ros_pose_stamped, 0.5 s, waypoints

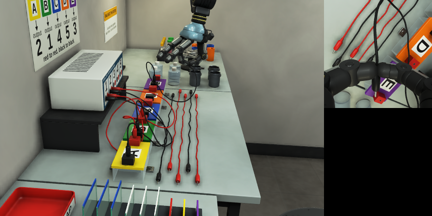R 703 -34 166, 12 21 -97, 53 81 24, 0, tips 0 -13 156, 30 126 155, 0 8 159, -30 126 155. Base. Camera 214 1235 550, 39 -83 -39, -90 -44 2
pose: {position: {x: 0.7033, y: -0.0342, z: 0.1659}, orientation: {x: 0.282, y: 0.952, z: 0.118, w: 0.028}}
gripper: {position: 0.0000}
thumb: {thumb_x: 0.0000, thumb_y: -0.0130, thumb_z: 0.1563}
index: {index_x: 0.0303, index_y: 0.1264, index_z: 0.1553}
middle: {middle_x: 0.0000, middle_y: 0.0079, middle_z: 0.1588}
ring: {ring_x: -0.0303, ring_y: 0.1259, ring_z: 0.1552}
base: {forward: 0.0000, left: 0.0000, turn_left: 0.000}

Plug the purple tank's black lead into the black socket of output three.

pose: {position: {x: 0.7570, y: 0.1287, z: 0.1964}, orientation: {x: 0.004, y: 0.971, z: 0.238, w: -0.031}}
thumb: {thumb_x: 0.0000, thumb_y: 0.0013, thumb_z: 0.1470}
index: {index_x: 0.0303, index_y: 0.1266, index_z: 0.1557}
middle: {middle_x: 0.0000, middle_y: -0.0160, middle_z: 0.1411}
ring: {ring_x: -0.0303, ring_y: 0.1259, ring_z: 0.1551}
